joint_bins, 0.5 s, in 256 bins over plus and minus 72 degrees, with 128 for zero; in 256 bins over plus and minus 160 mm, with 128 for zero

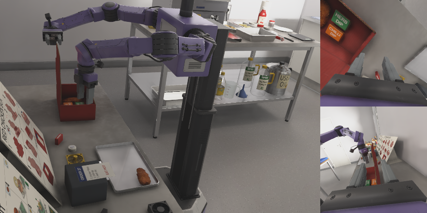R joints 90 40 67 54 45 -93 101, 630 -169 1104, 1 100 -2, 100 -1 -3, 42. L joints 107 38 61 94 -53 -85 103, 535 177 968, 0 0 -100, -48 88 0, 51. Torso joints 803. Base. Camera 755 1462 1603, -36 -82 -44, -93 34 13

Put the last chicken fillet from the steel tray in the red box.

128 128 128 128 128 128 128 115 138 163 116 145 119 127 141 185 128 128 128 128
